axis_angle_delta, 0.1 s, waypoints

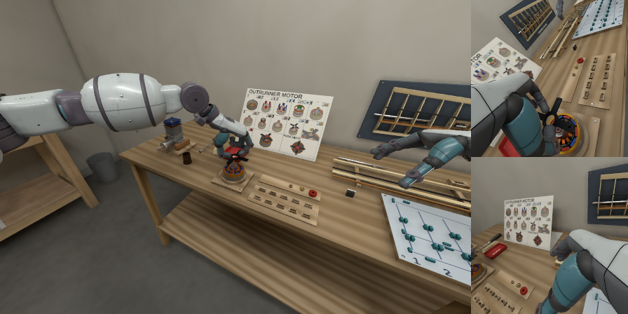R 772 -145 178, -18 65 -74, 97 26 -1, 119, tips 21 -14 152, 30 130 154, 6 130 155. L 721 300 100, 3 -1 -100, -72 69 -3, 15, tips 24 -33 134, 26 -81 136, 9 -56 79. Base. Head 29 32. Camera 252 43 437, 74 40 -54, 48 -88 0

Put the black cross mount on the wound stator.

right position: 0.1 -0.1 -0.1; rotation: -0.78 -0.44 -0.44 0.7; thumb: 0.0 0.0 0.0; index: 0.0 0.0 0.0; middle: 0.0 0.0 0.0
left position: -0.3 0.4 -0.8; rotation: -0.04 0.42 0.91 1.0; gripper: 0.0; thumb: 0.0 -0.8 -0.3; index: 0.2 1.0 -0.4; middle: 0.0 0.0 0.1
base: 0.0 0.0 0.0
head: -0.9 0.0
